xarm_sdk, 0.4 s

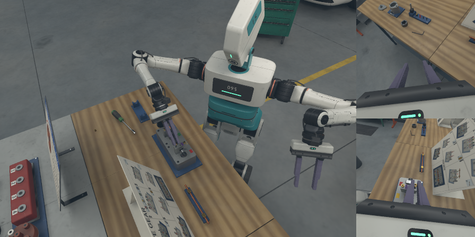R 484 -152 156, 41 58 -70, 82 -57 0, 9. L 485 399 192, 54 19 -82, 20 -97 -10, 50. Base. Camera 1046 186 1025, -59 -33 -73, -44 90 -5
right.set_servo_cartesian([483.9, -151.8, 155.7, 180.0, -45.3, 55.0])
right.set_gripper_position(62)
left.set_servo_cartesian([484.9, 398.9, 192.2, -173.4, -34.2, 8.1])
left.set_gripper_position(331)
base.move(0.0, 0.0, 0.0)

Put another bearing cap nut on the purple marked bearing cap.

right.set_servo_cartesian([483.8, -151.6, 153.7, 180.1, -45.3, 54.9])
right.set_gripper_position(10)
left.set_servo_cartesian([484.7, 399.0, 192.3, -173.4, -34.2, 8.2])
